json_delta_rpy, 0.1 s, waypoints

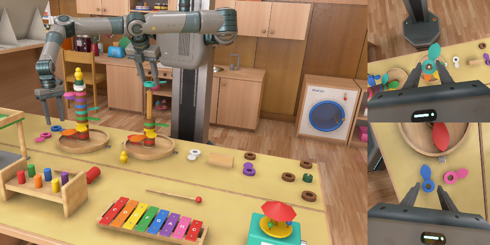R 636 -414 50, 4 13 -99, 96 -28 0, 59. L 589 91 309, -42 -1 -91, -4 100 1, 48. Base. Camera 1710 724 639, -86 -36 -37, -40 91 4

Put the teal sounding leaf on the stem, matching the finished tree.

{"right": {"position": {"x": 0.0, "y": -0.5, "z": -0.1}, "rotation": {"roll": 0.2, "pitch": -0.4, "yaw": 0.5}}, "left": {"position": {"x": 0.1, "y": 0.6, "z": -17.0}, "rotation": {"roll": 0.0, "pitch": 0.4, "yaw": 0.1}, "grip": 0.30}}
